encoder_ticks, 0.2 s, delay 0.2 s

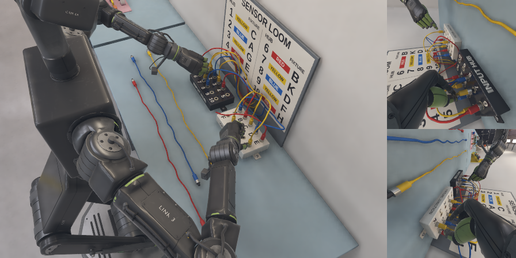R joints 59 68 -80 126 -138 29 148, 466 -166 90, 77 -2 -64, -1 100 -4, 12, tips 15 28 124, 15 66 125, 6 43 74, -10 41 66, -22 39 60. L joints 60 66 -80 124 21 -33 -8, 503 196 98, 79 18 -59, -22 98 0, 0, tips 15 -40 126, 16 -55 127, 6 -45 63, -10 -43 56, -22 -41 51. Torso joints 437. Base. Camera 76 -614 896, 26 55 -79, 91 -42 0
2724,2816,1140,3486,478,2373,3731,12,15,28,124,15,66,125,6,43,74,-10,41,66,-22,39,60,2726,2802,1136,3464,2285,1668,1954,0,15,-40,126,16,-55,127,6,-45,63,-10,-43,56,-22,-41,51,437,0,0,2048

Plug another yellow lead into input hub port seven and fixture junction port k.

2725,2815,1140,3485,480,2373,3730,12,15,28,124,15,66,125,6,43,74,-10,41,66,-21,39,60,2600,2817,1202,3484,2064,1696,2066,0,16,-58,120,19,-37,120,6,-45,63,-11,-43,56,-21,-41,51,437,0,0,2048
